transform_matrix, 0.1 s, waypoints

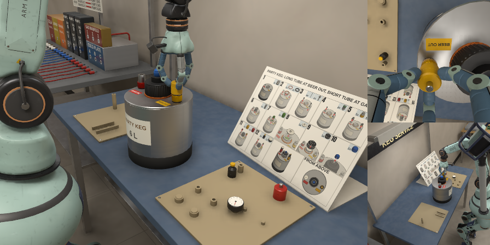R 367 -33 262, 0 1 -100, 36 93 1, 27, tips 0 -20 147, 19 11 147, -19 12 147. Base. Camera -136 -755 556, 53 73 -43, 81 -59 1
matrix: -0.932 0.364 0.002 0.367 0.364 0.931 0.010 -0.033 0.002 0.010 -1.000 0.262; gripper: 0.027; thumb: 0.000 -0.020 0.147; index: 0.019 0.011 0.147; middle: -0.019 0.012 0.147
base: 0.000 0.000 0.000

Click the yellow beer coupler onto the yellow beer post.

matrix: -0.932 0.364 0.002 0.367 0.364 0.932 0.010 -0.033 0.002 0.010 -1.000 0.258; gripper: 0.012; thumb: 0.000 0.003 0.135; index: -0.008 -0.005 0.129; middle: 0.009 -0.005 0.129
base: 0.000 0.000 -0.001
